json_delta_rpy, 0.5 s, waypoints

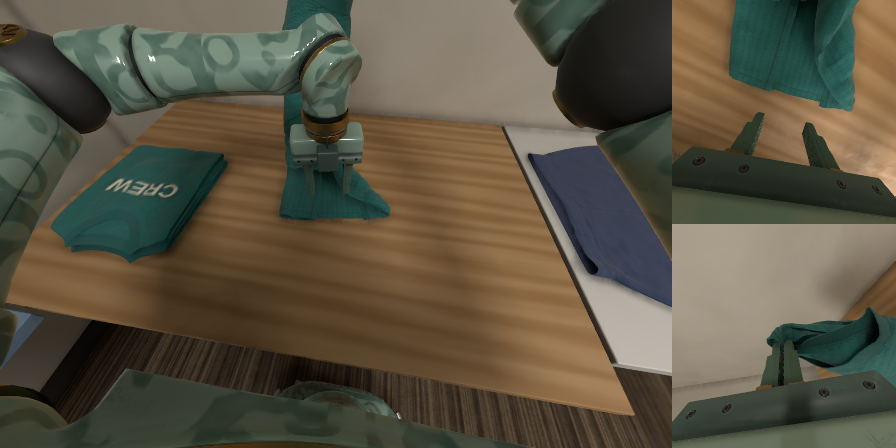R 745 126 445, 81 50 -31, -9 -42 -90, 3. L 503 73 126, 0 0 -100, 21 -98 0, 54. Base. Head 9 54. Camera 189 11 448, 58 9 -81, 15 -99 0

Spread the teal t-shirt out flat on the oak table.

{"right": {"position": {"x": -0.1, "y": 0.0, "z": 0.3}, "rotation": {"roll": 0.1, "pitch": 0.0, "yaw": 0.0}, "grip": 0.02}, "left": {"position": {"x": 27.9, "y": -77.0, "z": -30.8}, "rotation": {"roll": -0.2, "pitch": -0.2, "yaw": -1.5}}, "base": {"forward": 0.0, "left": -0.1, "turn_left": 0.0}}
